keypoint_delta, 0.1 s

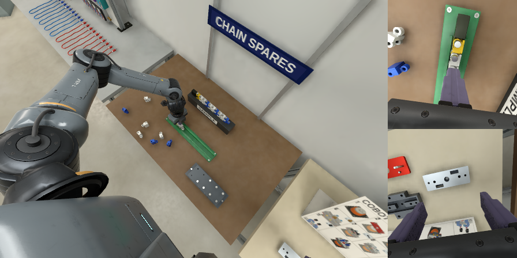R 464 734 -288, 0 100 0, -68 0 73, 94. L -84 838 369, 0 100 0, 72 0 70, 0. Base. Head 47 69. Camera 921, 0 93 36, 100 0 0

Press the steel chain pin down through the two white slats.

R500500500 L500512499 B500500500
